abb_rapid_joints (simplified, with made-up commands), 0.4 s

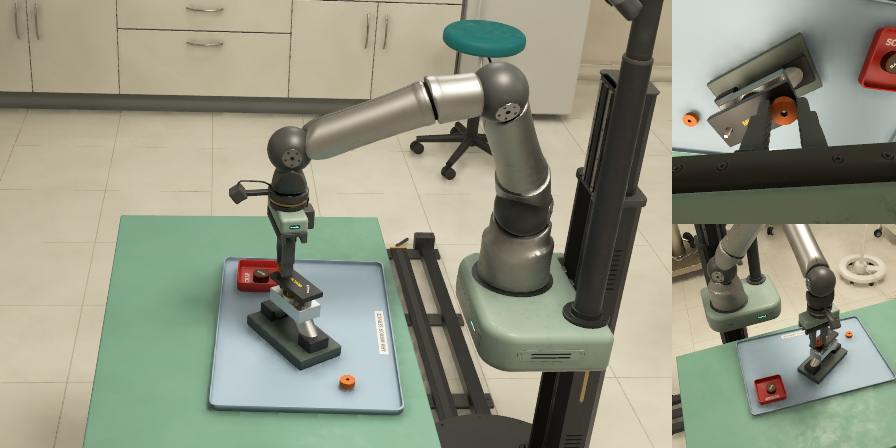R joints -61 33 -54 93 28 69 172, 523 204 143, 0 0 -100, 16 -99 0, 25. Torso joints 368. Camera 662 1833 1106, -12 -87 -47, -99 10 6
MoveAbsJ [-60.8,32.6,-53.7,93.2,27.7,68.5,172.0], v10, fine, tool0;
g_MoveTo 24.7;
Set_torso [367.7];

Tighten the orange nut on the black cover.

g_MoveTo 39.7;
